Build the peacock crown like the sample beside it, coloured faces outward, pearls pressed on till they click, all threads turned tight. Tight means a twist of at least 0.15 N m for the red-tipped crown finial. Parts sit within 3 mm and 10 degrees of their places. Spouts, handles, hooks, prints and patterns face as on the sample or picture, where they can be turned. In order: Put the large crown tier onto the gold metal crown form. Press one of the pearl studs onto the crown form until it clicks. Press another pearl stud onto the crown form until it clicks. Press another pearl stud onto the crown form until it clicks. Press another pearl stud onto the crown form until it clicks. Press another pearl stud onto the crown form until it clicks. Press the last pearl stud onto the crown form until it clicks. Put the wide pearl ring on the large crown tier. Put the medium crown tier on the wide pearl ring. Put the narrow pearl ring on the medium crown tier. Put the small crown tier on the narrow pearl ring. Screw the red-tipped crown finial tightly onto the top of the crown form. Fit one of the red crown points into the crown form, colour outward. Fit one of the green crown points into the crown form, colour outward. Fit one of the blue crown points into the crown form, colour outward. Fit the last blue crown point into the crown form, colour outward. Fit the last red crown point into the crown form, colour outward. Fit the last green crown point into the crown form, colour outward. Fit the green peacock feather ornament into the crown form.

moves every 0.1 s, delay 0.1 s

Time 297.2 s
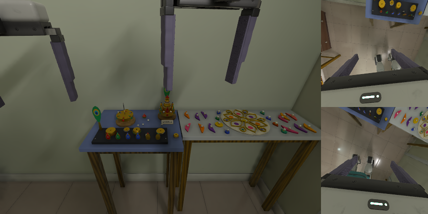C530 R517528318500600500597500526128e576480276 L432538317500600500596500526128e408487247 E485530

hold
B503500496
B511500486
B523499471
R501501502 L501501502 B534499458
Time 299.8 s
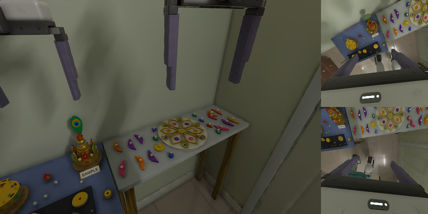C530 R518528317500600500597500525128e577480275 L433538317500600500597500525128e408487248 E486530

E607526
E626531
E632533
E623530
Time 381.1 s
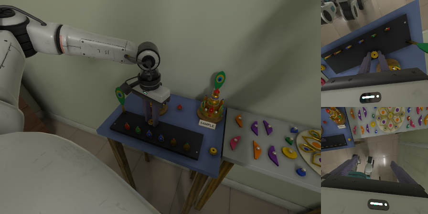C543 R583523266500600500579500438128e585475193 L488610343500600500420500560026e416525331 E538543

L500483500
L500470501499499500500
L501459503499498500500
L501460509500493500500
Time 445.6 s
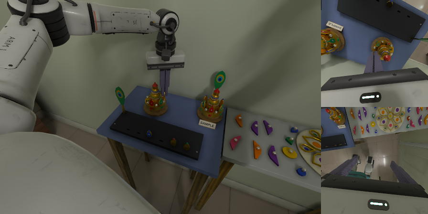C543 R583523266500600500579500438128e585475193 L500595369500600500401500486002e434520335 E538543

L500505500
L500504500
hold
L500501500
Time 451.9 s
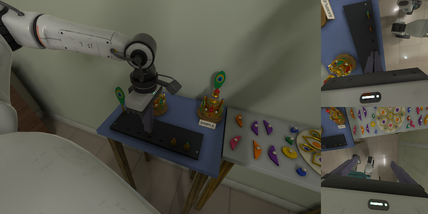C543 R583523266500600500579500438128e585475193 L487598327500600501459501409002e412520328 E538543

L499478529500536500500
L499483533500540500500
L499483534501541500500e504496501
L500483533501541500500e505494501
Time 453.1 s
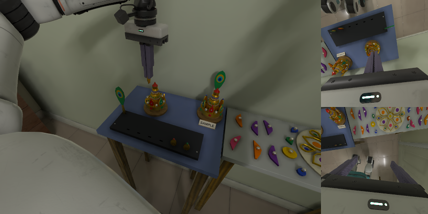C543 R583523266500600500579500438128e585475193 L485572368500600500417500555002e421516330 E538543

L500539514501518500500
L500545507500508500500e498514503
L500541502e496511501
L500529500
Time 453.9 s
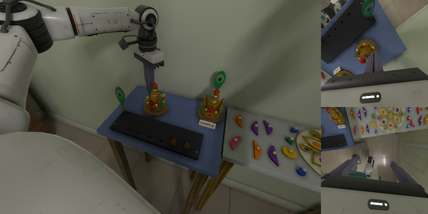C543 R583523266500600500579500438128e585475193 L485594375500600500438500578002e423523333 E538543

L500500500500501500500
hold
hold
hold
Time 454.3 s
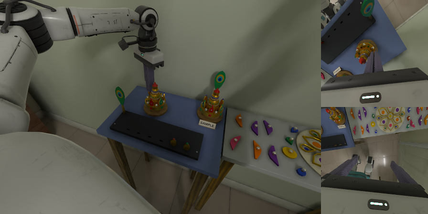C543 R583523266500600500579500438128e585475193 L485594375500600500439500579002e423523333 E538543

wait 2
L500501500
L500503500
L500504500
L500503500
hold
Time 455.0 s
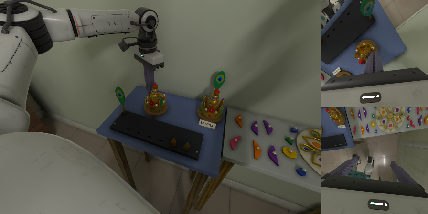C543 R583523266500600500579500438128e585475193 L485595375500600500439500579002e423524333 E538543

hold
hold
L500502500
L500504500
L500505500
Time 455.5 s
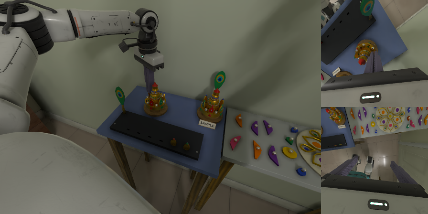C543 R583523266500600500579500438128e585475193 L485596375500600500439500579002e423524333 E538543

L500504500
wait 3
L500501500
hold
hold
L500501500500500500510
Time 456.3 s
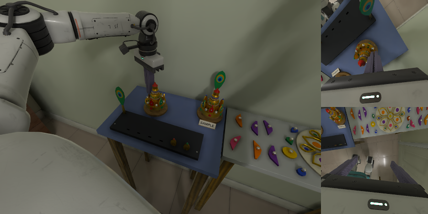C543 R583523266500600500579500438128e585475193 L485598375500600500439500579002e423525333 E538543

L500501500500500500507
hold
hold
hold
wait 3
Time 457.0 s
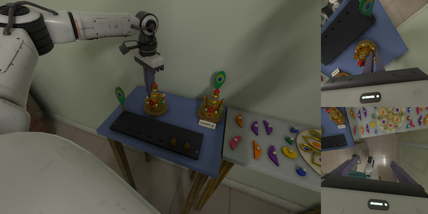C543 R583523266500600500579500438128e585475193 L485598375500600500439500579008e423525333 E538543

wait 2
L500493501
L500484501
L500471500
L500461498500500500508
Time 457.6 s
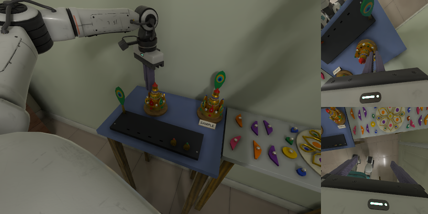C543 R583523266500600500579500438128e585475193 L485594376500600500439500579008e423524333 E538543

L503457493500503500500
L506460486500507500500e502483496
L509477477500512500500
L511495470500516500500
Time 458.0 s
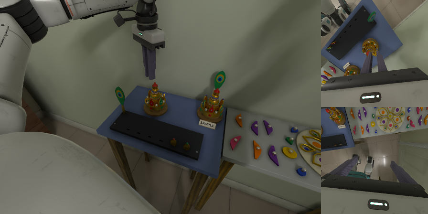C543 R583523266500600500579500438128e585475193 L486577372500600500443500582016e423518332 E538543

L512505467500517501500
L513507467499517500500
L513507466499517500500
L513508466499517500500
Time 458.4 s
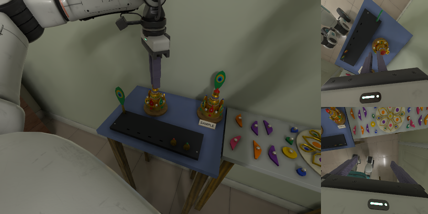C543 R583523266500600500579500438128e585475193 L492577357500600501468500595016e422517331 E538543

L513508467499518500500
L513507467500518500500
L513507466500517500500e506496501
L513508466499517500500e508495501
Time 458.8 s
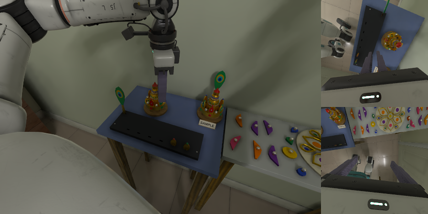C543 R583523266500600500579500438128e585475193 L498580342500600501495499600016e424517332 E538543

L513508467499517500500
L513508467499517500500
L513511467499517500500
L512516469499516499500
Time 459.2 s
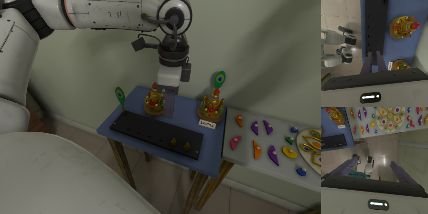C543 R583523266500600500579500438128e585475193 L503583329500600500519500598016e429516333 E538543

L509524477500512499500
L505529487500507500500
L502525494499503500500
L501516498e502503501
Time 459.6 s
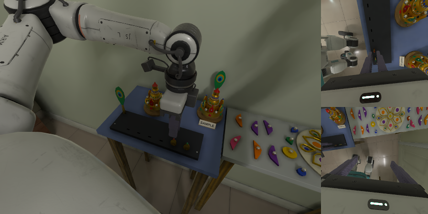C543 R583523266500600500579500438128e584475193 L507595318500600500537500593016e435518335 E538543

L500507500
hold
hold
hold
hold
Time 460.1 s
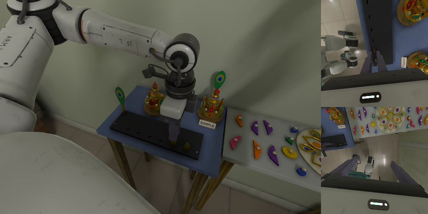C543 R583523266500600500579500438128e585475193 L508598318500600500537500593016e435519335 E538543

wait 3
L500505500
L500511500
L500515500
L500516500
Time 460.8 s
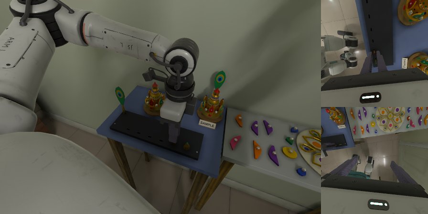C543 R583523266500600500579500438128e585475193 L508601318500600500537500593016e435520335 E538543

L500512500
L500507500
L500503500
hold
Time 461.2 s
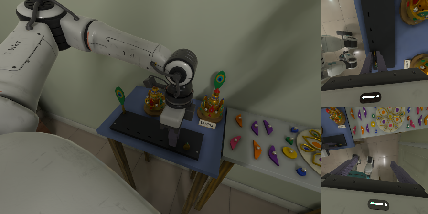C543 R583523266500600500579500438128e585475193 L508605318500600500537500593016e436522336 E538543

hold
L500500500500500500484
hold
hold
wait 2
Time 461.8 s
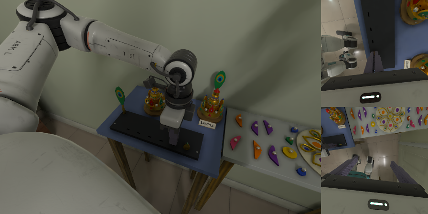C543 R583523266500600500579500438128e585475193 L508605318500600500537500593003e436523336 E538543

hold
L500492500
L499483502
L498473510
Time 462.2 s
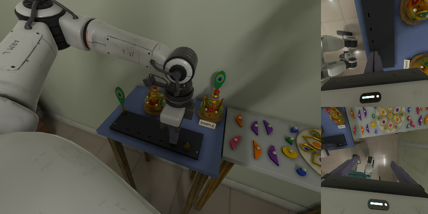C543 R583523266500600500579500438128e584475193 L508603318500600500537500593002e436522336 E538543

L495467521
L493468534
L491473543
L490475546e490494496
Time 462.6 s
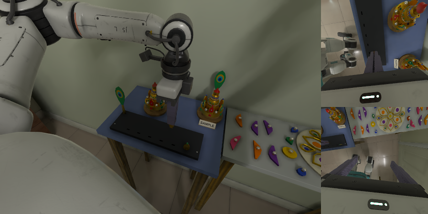C543 R583523266500600500579500438128e585475193 L505589330501600499537500593002e430519334 E538543

L490475546
L490475546
L490475547
L490475547
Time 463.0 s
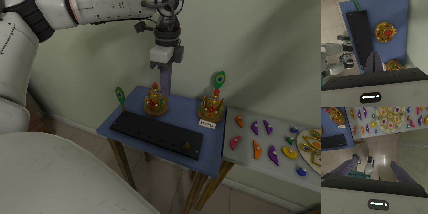C543 R583523266500600500579500438128e585475193 L501578350501600499537501593002e427517333 E538543

L490477547
L490484547
L491497544
L494521530
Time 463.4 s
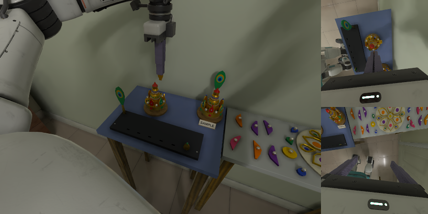C543 R583523266500600500579500438128e585475193 L496570371501600499537501593002e431516333 E538543

L497542515e498513503
L499549505e495514503
L500543501501500500500
L500531500
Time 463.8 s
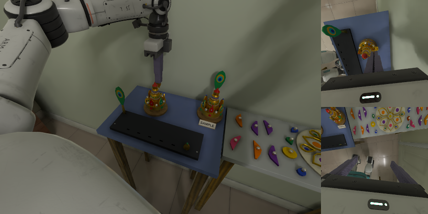C543 R583523266500600500579500438128e585475193 L495587377500600500537500593002e433521335 E538543

L500519499
L500508500
L500502500
hold
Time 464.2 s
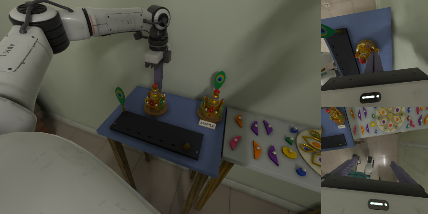C543 R583523266500600500579500438128e585475193 L494594377500600500537500593002e432524335 E538543

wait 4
L500502500
L500503500
L500504500
L500503500
hold
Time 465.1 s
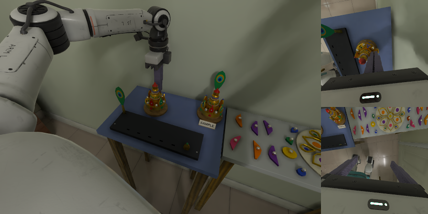C543 R583523266500600500579500438128e585475193 L495595377500600500537500593002e432525336 E538543

hold
hold
L500502500
L500504500
L500505500
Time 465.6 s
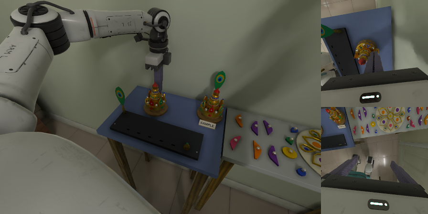C543 R583523266500600500579500438128e585475193 L495596377500600500537500593002e432525336 E538543

L500504500
hold
L500501500
hold
hold
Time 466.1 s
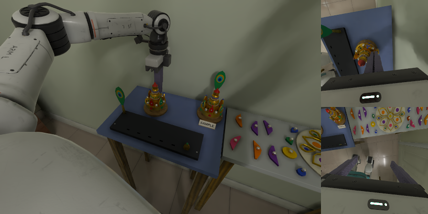C543 R583523266500600500579500438128e585475193 L495597377500600500537500593002e432526336 E538543

L500500500500500500510
L500500500500500500507
hold
hold
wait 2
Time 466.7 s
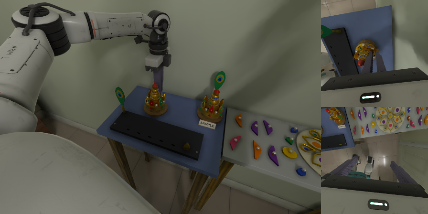C543 R583523266500600500579500438128e585475193 L495597377500600500537500593009e432526336 E538543

hold
hold
L500493500
L500483500
L500470500
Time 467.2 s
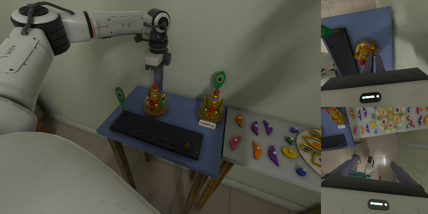C543 R583523266500600500579500438128e585475193 L494595377500600500537500593008e432525336 E538543

L501459499500500500508
L503455492
L506459483
L511479470e498487496
